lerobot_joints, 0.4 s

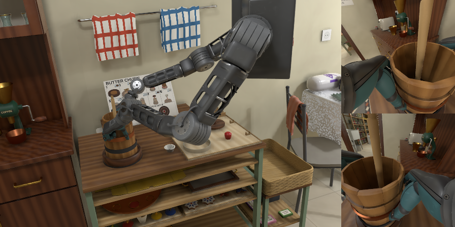R joints 54 8 -63 41 79 -38 0, 675 11 142, -18 42 -89, 93 38 -1, 58, tips 11 -2 124, 12 99 124, 6 44 71, -10 40 63. L joints 28 22 -40 82 13 -55 69, 639 125 140, 13 -37 -92, -93 -36 2, 61, tips 7 7 123, 14 -96 125, 6 -43 70, -10 -40 63. Torso joints 537. Base. Camera -45 1188 749, 33 -86 -38, -94 -32 -8
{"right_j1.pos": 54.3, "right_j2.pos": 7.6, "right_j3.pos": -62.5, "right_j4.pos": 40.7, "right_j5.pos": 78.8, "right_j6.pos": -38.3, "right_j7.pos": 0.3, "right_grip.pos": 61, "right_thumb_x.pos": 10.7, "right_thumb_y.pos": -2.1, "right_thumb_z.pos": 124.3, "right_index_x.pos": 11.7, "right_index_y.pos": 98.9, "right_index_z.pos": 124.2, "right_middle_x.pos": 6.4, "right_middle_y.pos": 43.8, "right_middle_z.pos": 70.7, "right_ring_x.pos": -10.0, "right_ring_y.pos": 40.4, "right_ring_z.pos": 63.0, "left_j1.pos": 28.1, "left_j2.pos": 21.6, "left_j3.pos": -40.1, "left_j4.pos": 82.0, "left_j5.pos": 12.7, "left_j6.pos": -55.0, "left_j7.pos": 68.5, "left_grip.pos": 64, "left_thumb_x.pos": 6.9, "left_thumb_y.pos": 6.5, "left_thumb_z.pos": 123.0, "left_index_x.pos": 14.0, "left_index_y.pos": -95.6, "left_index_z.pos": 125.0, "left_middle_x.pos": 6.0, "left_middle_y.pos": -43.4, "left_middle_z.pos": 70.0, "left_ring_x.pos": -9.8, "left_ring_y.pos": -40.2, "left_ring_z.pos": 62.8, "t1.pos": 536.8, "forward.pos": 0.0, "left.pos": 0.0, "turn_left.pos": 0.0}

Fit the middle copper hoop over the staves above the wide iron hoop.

{"right_j1.pos": 54.5, "right_j2.pos": 7.6, "right_j3.pos": -60.9, "right_j4.pos": 38.6, "right_j5.pos": 80.7, "right_j6.pos": -39.2, "right_j7.pos": -3.4, "right_grip.pos": 67, "right_thumb_x.pos": 12.3, "right_thumb_y.pos": -6.3, "right_thumb_z.pos": 124.3, "right_index_x.pos": 12.6, "right_index_y.pos": 102.2, "right_index_z.pos": 124.7, "right_middle_x.pos": 6.3, "right_middle_y.pos": 43.7, "right_middle_z.pos": 71.4, "right_ring_x.pos": -10.0, "right_ring_y.pos": 40.4, "right_ring_z.pos": 64.5, "left_j1.pos": 26.8, "left_j2.pos": 23.4, "left_j3.pos": -39.3, "left_j4.pos": 84.0, "left_j5.pos": 13.0, "left_j6.pos": -55.1, "left_j7.pos": 68.4, "left_grip.pos": 67, "left_thumb_x.pos": 11.0, "left_thumb_y.pos": 7.3, "left_thumb_z.pos": 124.0, "left_index_x.pos": 14.5, "left_index_y.pos": -99.6, "left_index_z.pos": 125.5, "left_middle_x.pos": 6.0, "left_middle_y.pos": -43.4, "left_middle_z.pos": 72.5, "left_ring_x.pos": -9.8, "left_ring_y.pos": -40.2, "left_ring_z.pos": 63.5, "t1.pos": 536.8, "forward.pos": -0.2, "left.pos": -0.1, "turn_left.pos": 0.0}
